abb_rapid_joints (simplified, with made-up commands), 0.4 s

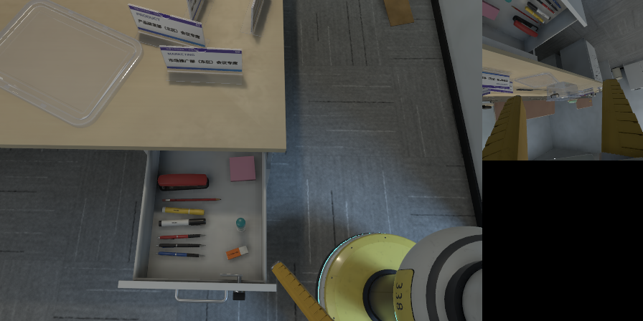R joints -24 -4 141 -54 61 -110, 487 1 479, 73 -45 -52, 52 85 -1, 111. Torso joints 33. Camera 495 -29 1028, 2 -34 -94, -100 -2 -1
MoveAbsJ [-23.7,-4.0,140.7,-53.7,61.0,-110.4], v10, fine, tool0;
g_MoveTo 111.0;
Set_torso [33.0];

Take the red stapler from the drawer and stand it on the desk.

MoveAbsJ [-20.8,-0.3,143.7,-52.1,59.7,-106.5], v60, fine, tool0;
g_MoveTo 70.9;
